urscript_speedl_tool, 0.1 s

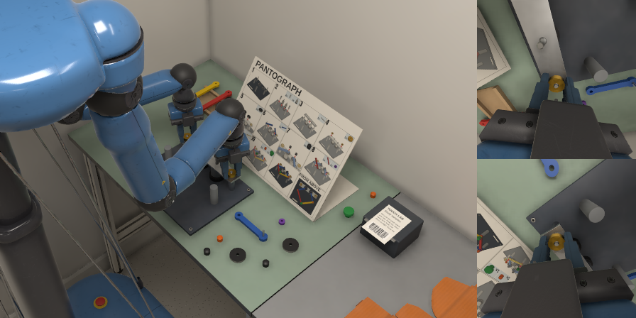R -15 1285 1206, 1 100 0, -95 1 -32, 27. L -148 1285 1353, 0 100 0, -96 0 -28, 26. Base. Camera 2146, 0 72 70, 100 0 0

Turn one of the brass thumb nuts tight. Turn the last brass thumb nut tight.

speedl(in_tool([0.005, 0.002, 0.000, 0.01, 0.00, 0.39]), a=5) # right
rq_move(254) # right
speedl(in_tool([0.000, 0.000, 0.000, 0.00, 0.00, 0.00]), a=5) # left
rq_move(254) # left
set_base([0.000, 0.000, 0.00])
